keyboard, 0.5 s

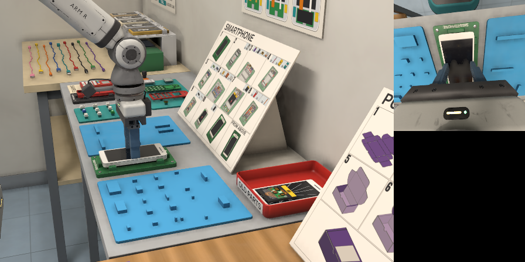R -149 452 1046, 0 100 0, -31 1 95, 52. Base. Camera 492, 0 37 93, 100 0 0

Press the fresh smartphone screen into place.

> a1 r8 z38
